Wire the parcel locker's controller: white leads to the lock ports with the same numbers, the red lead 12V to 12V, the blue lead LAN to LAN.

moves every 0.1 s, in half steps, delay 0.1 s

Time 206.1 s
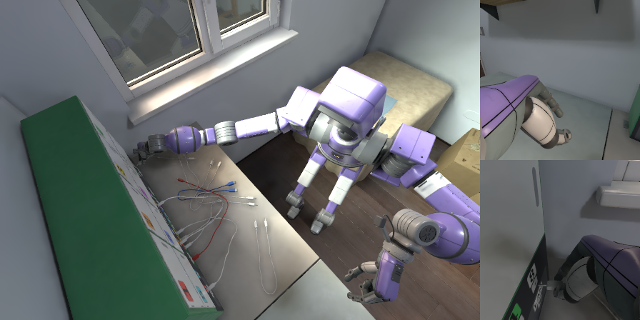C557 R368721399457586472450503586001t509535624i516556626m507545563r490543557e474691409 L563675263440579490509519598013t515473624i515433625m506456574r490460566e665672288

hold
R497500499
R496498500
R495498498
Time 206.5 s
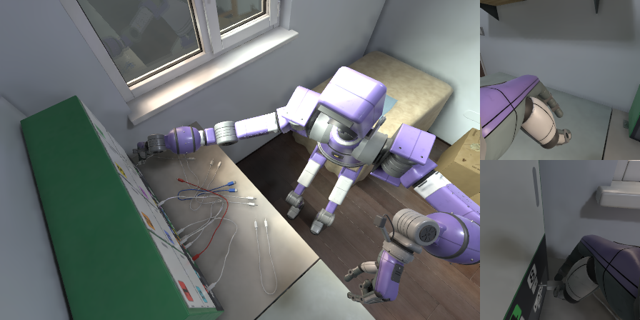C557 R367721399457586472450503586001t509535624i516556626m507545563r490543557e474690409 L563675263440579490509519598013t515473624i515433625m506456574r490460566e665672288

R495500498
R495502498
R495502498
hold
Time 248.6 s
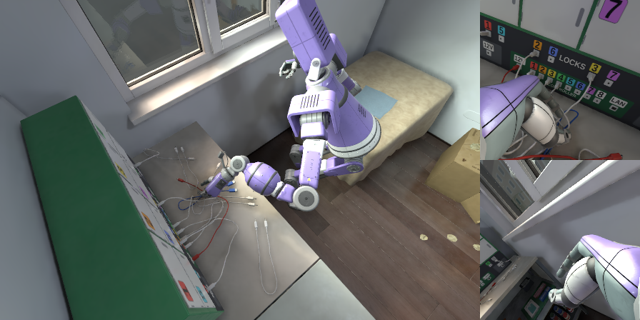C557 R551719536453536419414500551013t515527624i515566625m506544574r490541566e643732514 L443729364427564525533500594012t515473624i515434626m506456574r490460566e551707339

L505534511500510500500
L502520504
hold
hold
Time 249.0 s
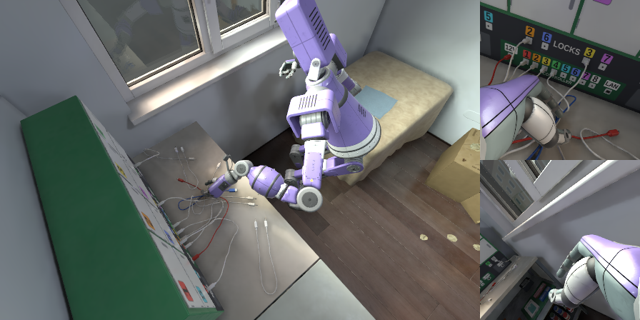C557 R551719536453536419414500551013t515527624i515566625m506544574r490541566e643732514 L445736368430564532541500591012t515473624i515434626m506456574r490460566e555710339

hold
hold
L490504503500502500500t500497500i500504500
L480512505500506500500t500496499i500505499
L469522509500510500500t501486497i502515496m500500498r500500498
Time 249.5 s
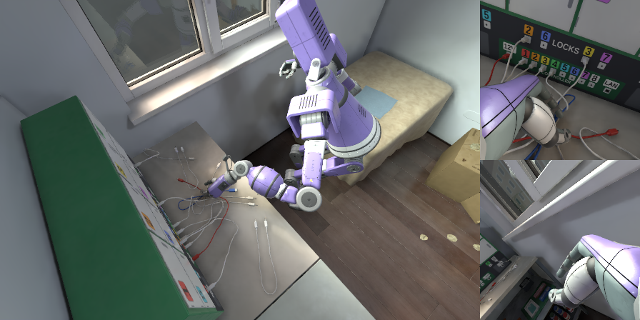C557 R551719536453536419414500551013t515527624i515566625m506544574r490541566e643732514 L443737368431564533543500590009t515471624i515437626m506456574r490460566e553709340

L463528512500512500500t500499500i500503500m500500501r499500500e472494503
L466532513500512500500t500493498i501508498m500500499r500500499
L474532511500508500500t499505502i499493502m500500501r500500501
L485532505500504500500
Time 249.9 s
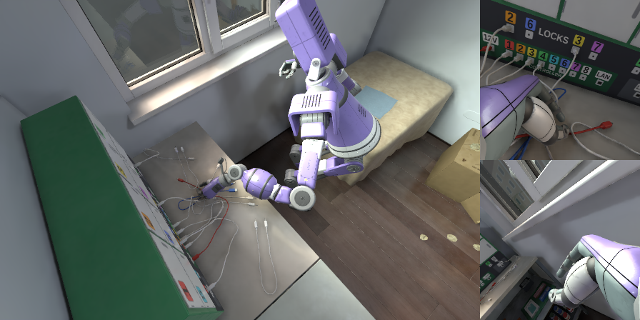C557 R551719536453536419414500551013t515527624i515566625m506544574r490541566e643732514 L437742371433564538550500587000t515464623i516445624m506456573r490460565e549709340

L493526504m500500501
L498520501
L500514500
L500512500
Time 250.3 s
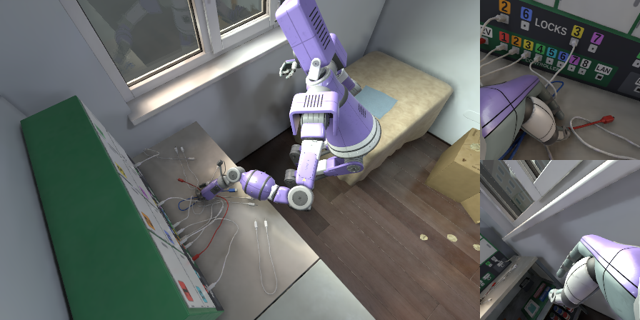C557 R551719536453536419414500551013t515527624i515566625m506544574r490541566e643732514 L435747371434564538551501586006t515469625i516438626m506456574r490460566e548713343

hold
hold
Lt500495500i500503500
Lt500493500i500505500
Li500506500
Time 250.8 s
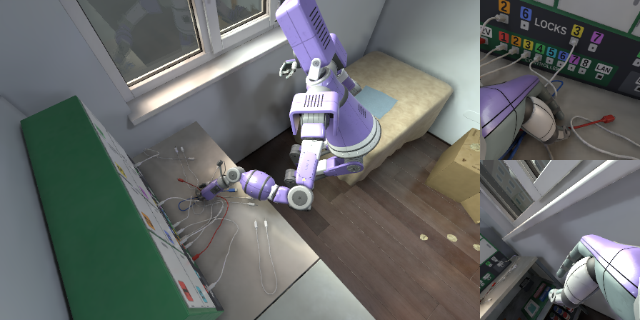C557 R551719536453536419414500551013t515527624i515566625m506544574r490541566e643732514 L435747371434564538551501586002t515465625i516441626m506456574r490460565e547713343

Lt500494500i501506500
Lt500494500i501506500
Lt500494499i501506499
Lt500493499i501506498
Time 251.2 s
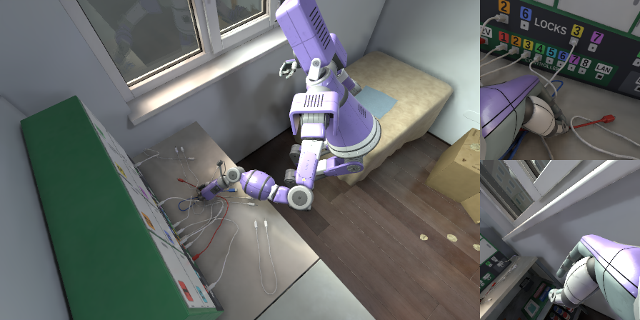C557 R551719536453536419414500551013t515527624i515566625m506544574r490541566e643732514 L435747371434565538551501586000t515460625i516446626m506456574r490460565e547713343

Li501506498
hold
Lt500494499
hold
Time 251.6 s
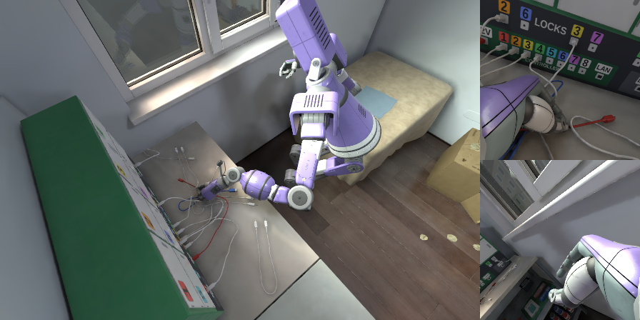C557 R551719536453536419414500551013t515527624i515566625m506544574r490541566e643732514 L435747371434564538551501586000t515458625i517447626m506456574r490460565e547713343

hold
hold
Lt500492498i500504499
Lt500487496i501509497m500500498r500499499
Lt501483495i502514495m500500497r500500497
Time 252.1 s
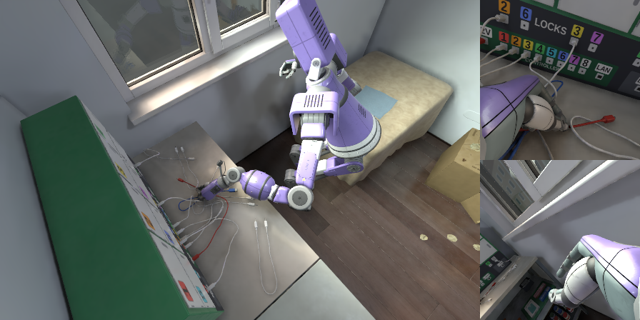C557 R551719536453536419414500551013t515527624i515566625m506544574r490541566e643732514 L435747371434564538551501586000t515457626i516446626m506456574r490460565e547713343

Lm500500497r500500497
Lm500500497r500500497
L503508501m500500497r500500497
Lm500500497
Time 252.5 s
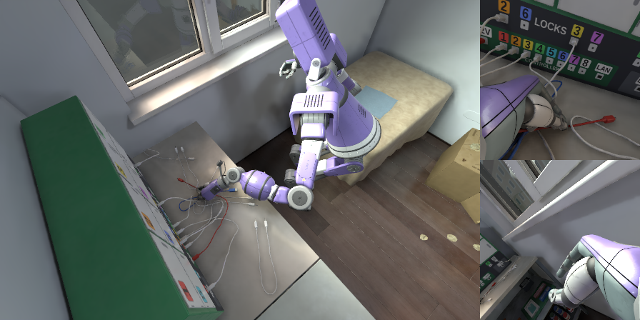C557 R551719536453536419414500551013t515527624i515566625m506544574r490541566e643732514 L435747371434564538551501586000t515456625i516446626m506455571r490459562e547713343

Lm500500497r500499497
Lm500500497
Lm500500497r500499497
Lm500500497
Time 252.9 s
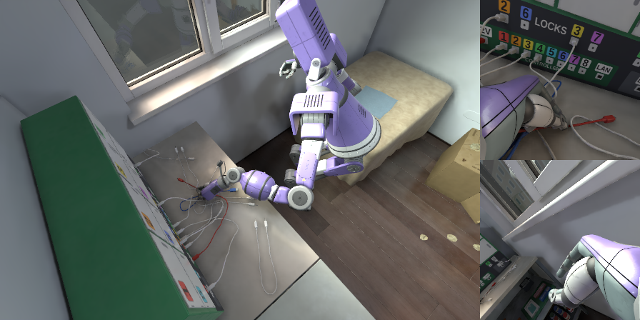C557 R551719536453536419414500551013t515527624i515566625m506544574r490541566e643732514 L435747371434564538551501586000t515455625i516446626m506455568r490458559e548713343

Lm500500497r500499498
Lm500500497r500499498
hold
Lm500500498
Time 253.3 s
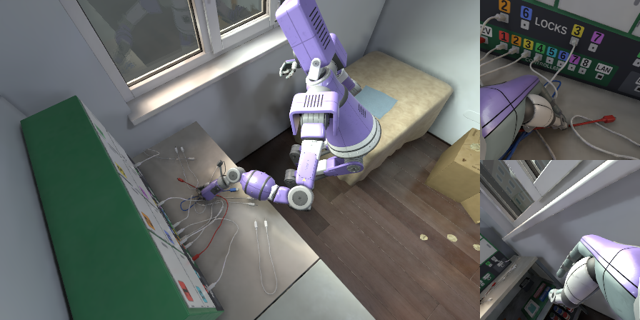C557 R551719536453536419414500551013t515527624i515566625m506544574r490541566e643732514 L435747371434564538551501586000t515455625i516446626m506454565r489457556e548713343

Lm500500498
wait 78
L500498500
L501492502501498497500t500489496i502512496m500501501r500500501
L503490501496496488500t500501499i501502498m500501504r500501505e480476492
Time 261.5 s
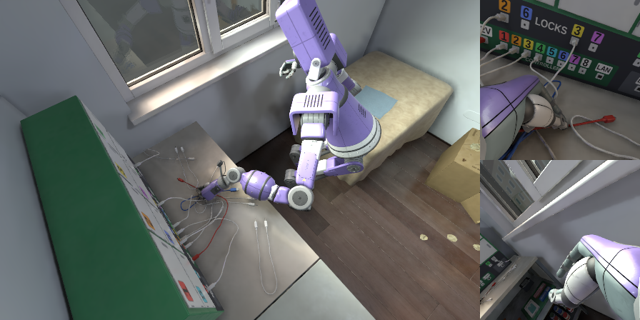C557 R551719536453536419414500551013t515527624i515566625m506544574r490541566e643732514 L435747371434564539551501586000t515455625i516446626m506454563r490457556e548713343

L502490499489492479500t500510499i499494499m500501506r500502508e464466491
L502492499486490471500t500512499i499492499m500501509r500500507
L502492499485490470500r500501505
L504494498485492470500t500506500m500501504
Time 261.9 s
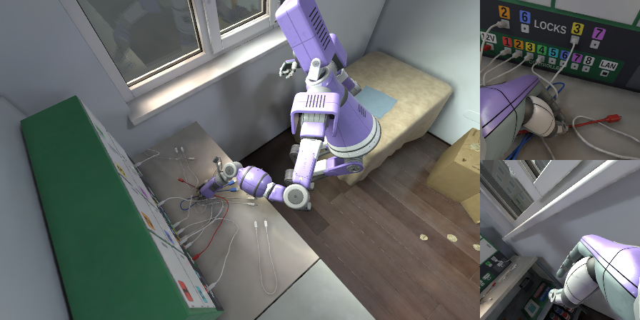C557 R551719536453536419414500551013t515527624i515566625m506544574r490541566e643732514 L436746371441575531546499589000t515463624i516442625m506456570r490459563e542708342

L504496498486492471500
L502494499486490471500m500500501
L501496502486492473500
L501502502491494482500
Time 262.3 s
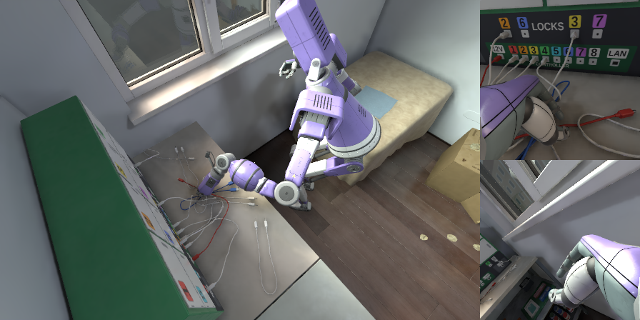C557 R551719536453536419414500551013t515527624i515566625m506544574r490541566e643732514 L437745370459589517539500592006t515468624i515438625m506456574r490459565e531708347

L500508500496498493500
L500512500
L500514500
hold
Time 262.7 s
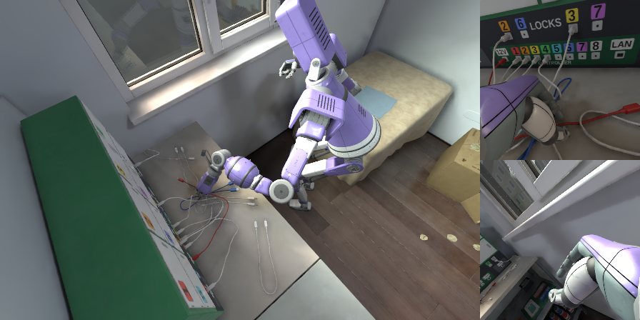C557 R551719536453536419414500551013t515527624i515566625m506544574r490541566e643732514 L437747370464592514538500592006t515468624i515438625m506456574r490459565e529709348

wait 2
Lt500497500i500502500
Lt500495500i501504500
hold
Lt499495500i500504500
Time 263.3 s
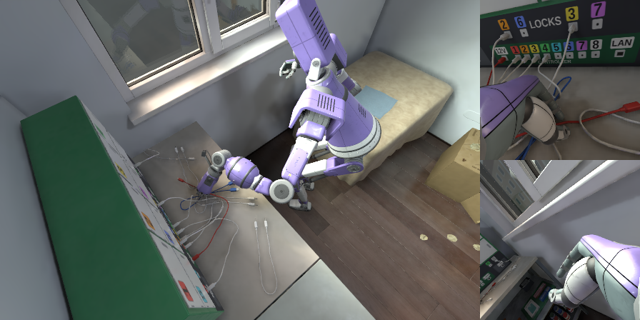C557 R551719536453536419414500551013t515527624i515566625m506544574r490541566e643732514 L438747370464592515538500592003t516466625i516441625m506456574r490459565e529709348

Lt499495500i500504500
Lt499495499i500504500
Lt499494499i501504500
Lt499494500i501504500
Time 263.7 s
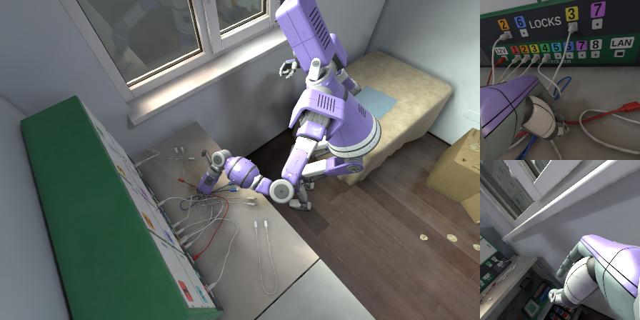C557 R551719536453536419414500551013t515527624i515566625m506544574r490541566e643732514 L437747370464592515538500592000t516462625i516445625m506456574r490459565e529709348

Li501505500
Lt499493499i501506499
Lt499492499i501507498
Lt499493497
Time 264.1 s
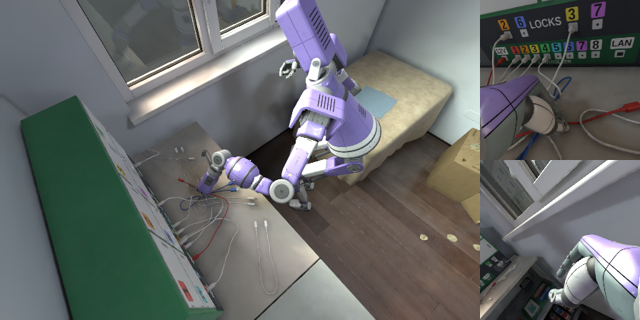C557 R551719536453536419414500551013t515527624i515566625m506544574r490541566e643732514 L438747370464592515538500592000t517460626i517447626m506456574r490459565e529709348

Lt499488496i501511497m500500498r500500499
Lt500482494i503517494m500500497r500500497
Lm500500497
Li501515494m500500497r500500497
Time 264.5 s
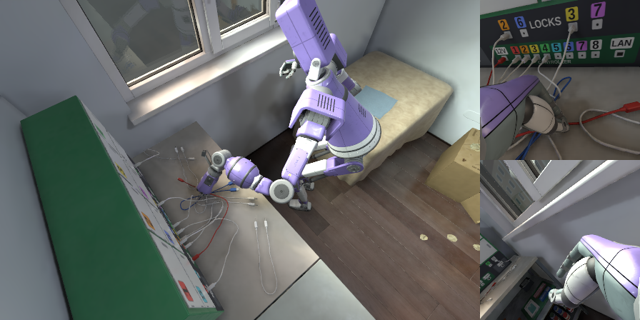C557 R551719536453536419414500551013t515527624i515566625m506544574r490541566e643732514 L438747370464592515538500593000t517460626i519449626m506456573r490459564e529709348

Li496511495m500500497r500500497
Lt500482494i496512494m500500497
Li499514494m500500497r500499497
Lm500500497r500499497
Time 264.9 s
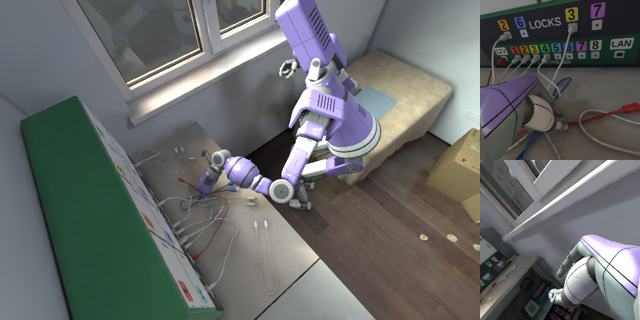C557 R551719536453536419414500551013t515527624i515566625m506544574r490541566e643732514 L437747370463592515538501593000t514458626i517449625m506456569r490459560e529709348

Lm500500497
Lm500500497r500499498
L502500499m500500497r500499498
L502490499m500499498
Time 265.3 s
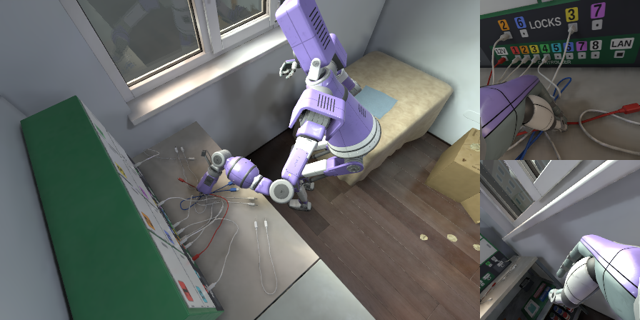C557 R551719536453536419414500551013t515527624i515566625m506544574r490541566e643732514 L437747370463592515538500593000t514458626i518449626m506456565r490458557e529709348

L500480500m500499498r500499499
L500476500t503487496i501512495
L500484500t503485496i501513495
Lt504484495i502514494
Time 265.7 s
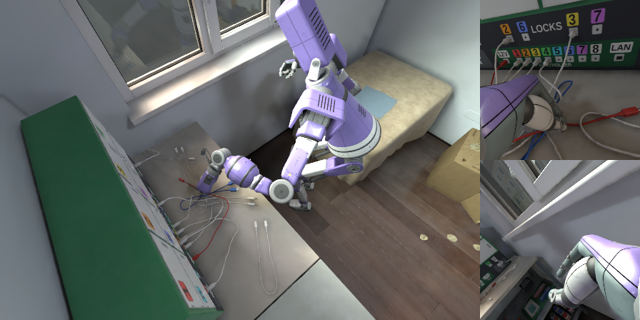C557 R551719536453536419414500551013t515527624i515566625m506544574r490541566e643732514 L438743370464592514538501593000t512457625i517449626m506455563r490457556e529708348

Lt504482495i503516494
L500500500t503499499i499500500m500501504r500502504
Lm500502507r500502506
Li500501500m500501508r500502507
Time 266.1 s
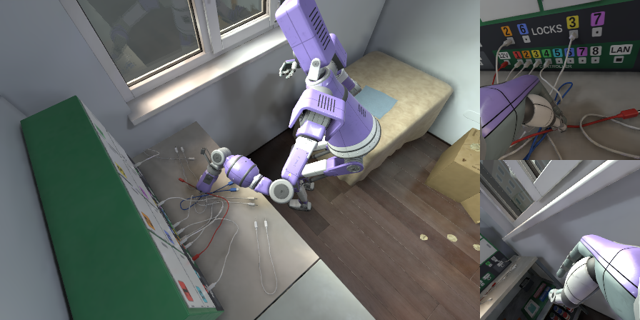C557 R551719536453536419414500551013t515527624i515566625m506544574r490541566e643732514 L438743370464592514538500592000t513459626i517448626m506455564r490458558e529708347

Lt502496498i500503499m500500507r500501505
Lt502494498i501504499m500500504
Li501505498m500500501
Lt502494498m500500498r500500499
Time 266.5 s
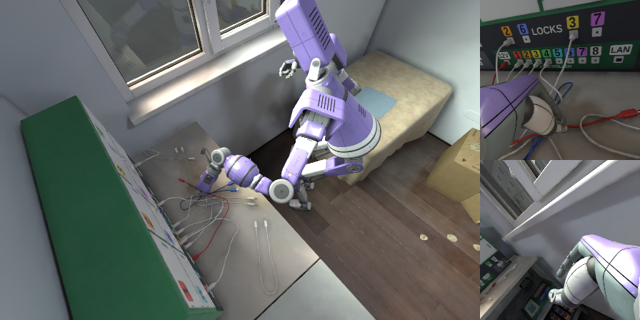C557 R551719536453536419414500551013t515527624i515566625m506544574r490541566e643732514 L438743370464592514538500592000t513459625i517448626m506456573r490459564e529708347

hold
Lm500500498r500500498
L500494500t502496498i501503499
L502482499500504500500t502502499i500497500m500500501r500500501e500484491
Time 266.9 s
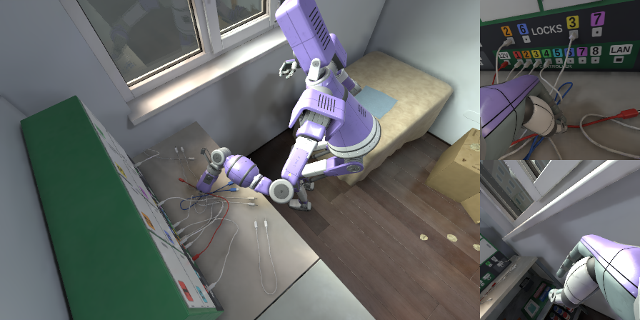C557 R551719536453536419414500551013t515527624i515566625m506544574r490541566e643732514 L438743370464592514538500592000t513459625i517449625m506456570r490459562e529708347

L508472494499510498500t502509500i499490501m500500504r500500503e509466478
L517470485499518498500t501511500i498488500r500500504e523452466
L523478479499522498500e536438457
L528488479499522498500t500504500e537430459
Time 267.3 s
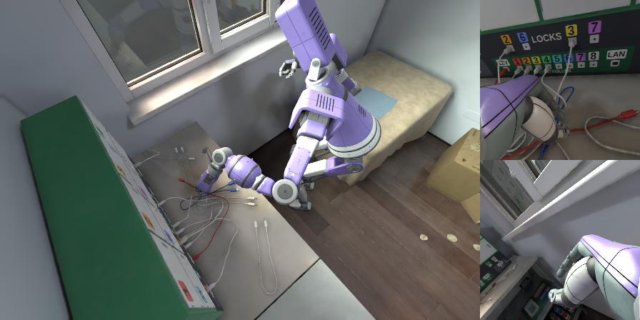C557 R551719536453536419414500551013t515527624i515566625m506544574r490541566e643732514 L440737368466592517546501589005t515468624i516439626m506456574r490460565e531702343

L528494479500522496500e538434465
L526496485500526496500e540468477
L528498484498532496500e552516487
L533500477496534497500e563550495
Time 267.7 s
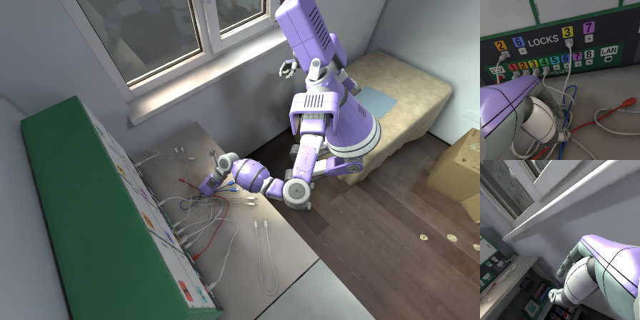C557 R551719536453536419414500551013t515527624i515566625m506544574r490541566e643732514 L447736365473593523564500577009t515470624i515437625m506456574r490459566e542692336

L535498471496534497500e563552500
L534498474496534497500t500499500
L532500475495536496500
L532500475495536496500
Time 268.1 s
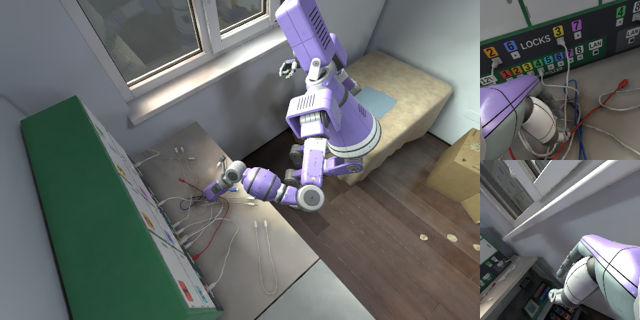C557 R551719536453536419414500551013t515527624i515566625m506544574r490541566e643732514 L454736359481595526581500558008t515469624i515436625m506456574r490459566e555701336

L532498475496536497500
L531498477495536498500
L533498477495536498500
L535500476495536498500
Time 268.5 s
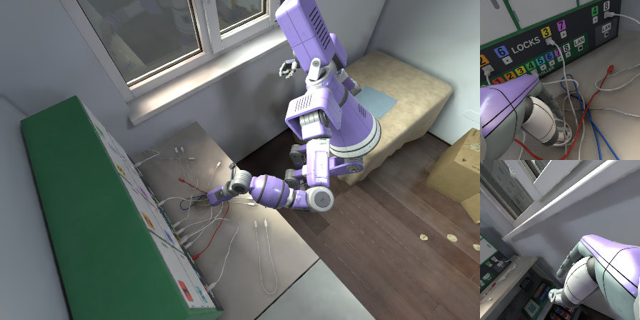C557 R551719536453536419414500551013t515527624i515566625m506544574r490541566e643732514 L461735354490596527594500535008t515469624i515436625m506456574r490459566e562704336

L538500474495536498500
L538502474496534500500
L535510476497528499500
L528518479497522499500
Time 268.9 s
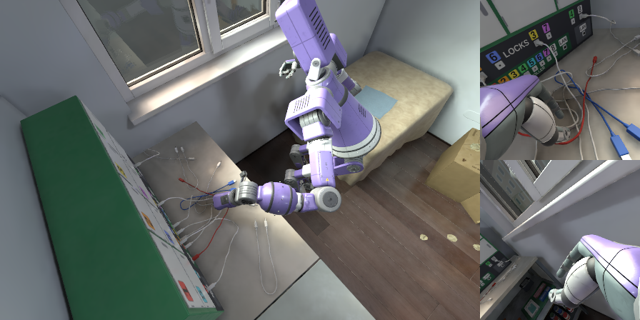C557 R551719536453536419414500551013t515527624i515566625m506544574r490541566e643732514 L469736349495597526599501514008t515469624i515436625m506456574r490459566e567705337

L516522487497514499500
L507528496499508498500
L502534499
L500534500
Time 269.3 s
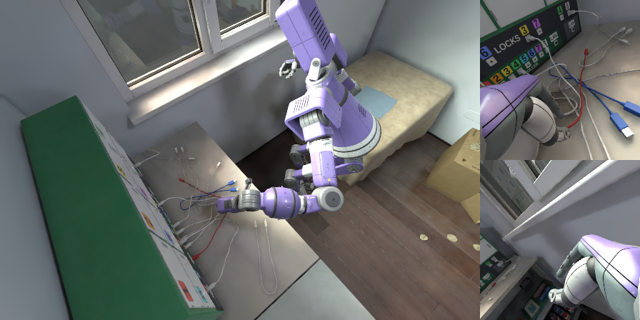C557 R551719536453536419414500551013t515527624i515566625m506544574r490541566e643732514 L472741347499597525600500505008t515469624i515436625m506456574r490459566e570706337

L500524500
L500518500
L500514500
L500510500
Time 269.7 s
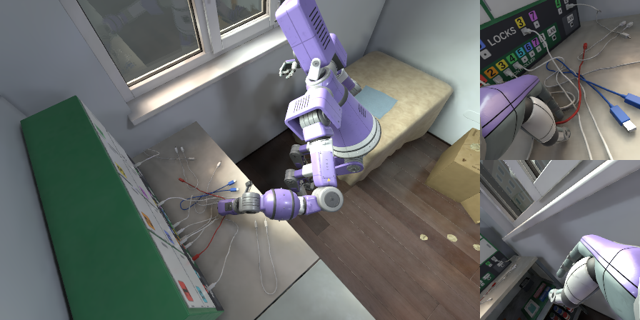C557 R551719536453536419414500551013t515527624i515566625m506544574r490541566e643732514 L472746347499597525600500505008t515469624i515436625m506456574r490459566e570708338

L500506500
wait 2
Lt500495500i500503500
hold
Li500504500
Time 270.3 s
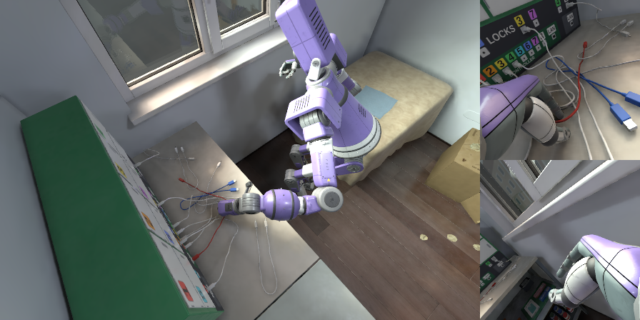C557 R551719536453536419414500551013t515527624i515566625m506544574r490541566e643732514 L472747347499597525600500505006t515468624i516438625m506456574r490459566e570708338

Lt500495500i500504500
Li500504500
Lt500495500i501504500
Lt500495500i501504500
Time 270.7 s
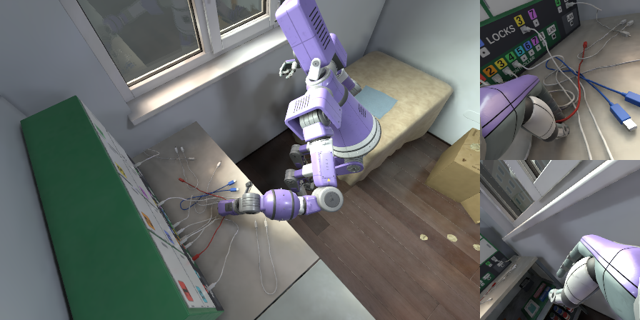C557 R551719536453536419414500551013t515527624i515566625m506544574r490541566e643732514 L472747347499597525600500505000t515463625i516442626m506456574r490459566e570708338

Lt500495500i501504500
Li500504500
Lt500496499i500503499
Lt500491497i501508497m500500498r500500498
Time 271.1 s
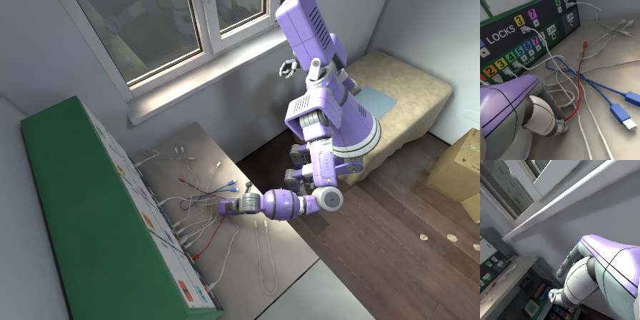C557 R551719536453536419414500551013t515527624i515566625m506544574r490541566e643732514 L472747347499597525600500505000t516460625i517445626m506456574r490459566e570708338

Lt500486495i502512495m500500497r500500497
Lm500500497
Li502512496m500500497r500500497
Lm500500497r500500497
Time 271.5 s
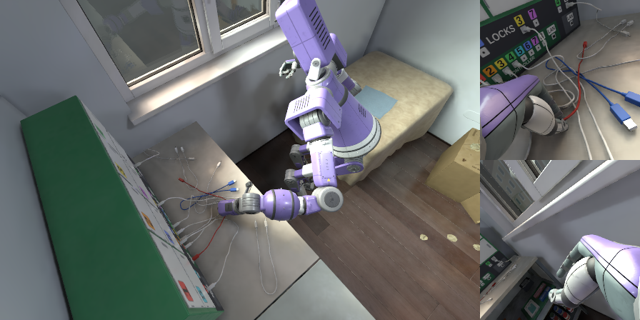C557 R551719536453536419414500551013t515527624i515566625m506544574r490541566e643732514 L472747347499597525600500505000t516458625i516447625m506456571r490459563e570708338

L500496500m500500497
L500488500t500487495m500500497r500499497
L498476501501496502500t500488496i502510496m500500497
L496464505505488504500t500492498i501506498m500500497r500499497
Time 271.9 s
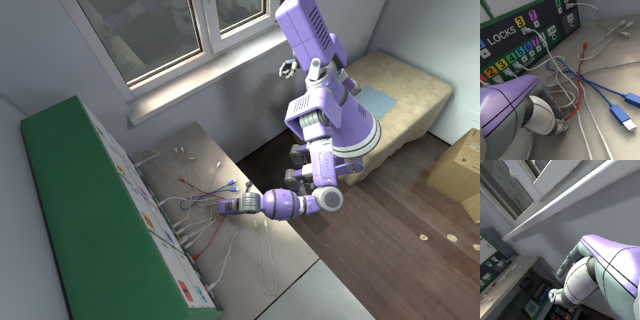C557 R551719536453536419414500551013t515527624i515566625m506544574r490541566e643732514 L472744347498597525600500506000t516458625i516447626m506456567r490459559e570708338

L488456513509480504500t500493498i501505498r500499498e501494497
L478454523512474505500
L470454529513472507500m500500501r500500501
L467454532513468509500i501507498
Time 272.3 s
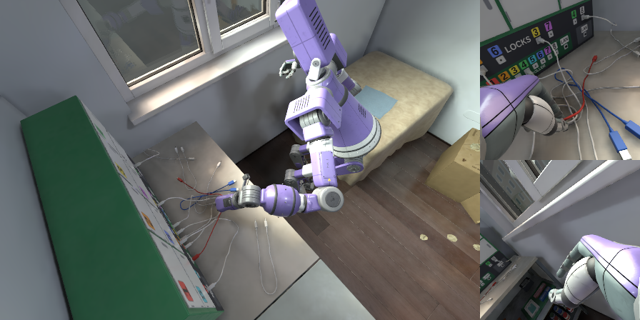C557 R551719536453536419414500551013t515527624i515566625m506544574r490541566e643732514 L467735351489594531597503523000t515457625i516446626m506456565r490458558e569707338

L468454534515468508500t500493497i501508497
L466452535516468510500t502492497i502510496m500500499
L472460530513476507500t503493498i502512496m500499498r500499498
L487478518506488504500t504493498i502513496
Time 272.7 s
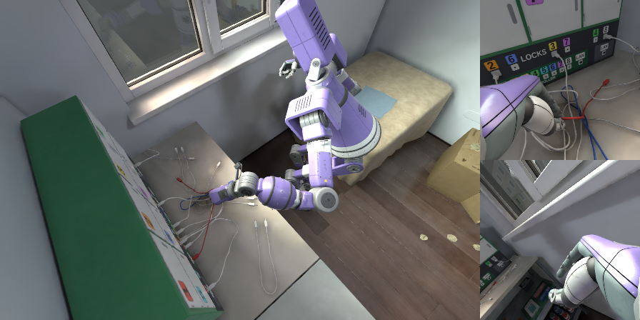C557 R551719536453536419414500551013t515527624i515566625m506544574r490541566e643732514 L460726357476590537589505545000t512453623i516445626m506456565r490458558e565707337

Lt504492497i502514495m500499498
L501498506r500500499
hold
L500500504t504495498i502511496
L499500498t504497499i501509497
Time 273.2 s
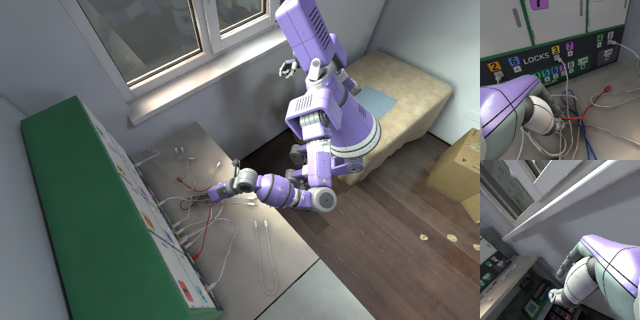C557 R551719536453536419414500551013t515527624i515566625m506544574r490541566e643732514 L459725357475589537588505547000t511453623i516445626m506455563r490457556e564707338

L498502496t504498500i501507498m500501501r500500501
Lt504499500i501506498m500501502r500501502
Lt504499500i501505499m500501503r500501503
Lt503499500i500504499m500501504r500501503
